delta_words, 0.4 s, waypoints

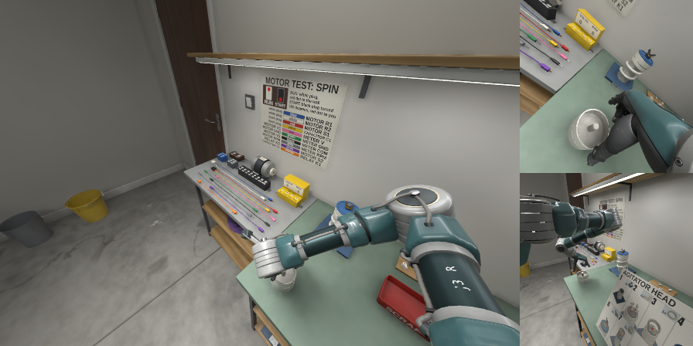R 84 595 304, 0 100 0, 70 -1 72, 72, tips 15 -12 123, 15 106 124, 6 44 78, -11 40 70, -22 39 64. Base. Head 0 35. Camera 708, 0 58 82, 100 0 0

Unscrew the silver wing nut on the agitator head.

R right 26 up 17 away 19 close 17t500512501i500488501m501500496r501500496l501500496 B500500500
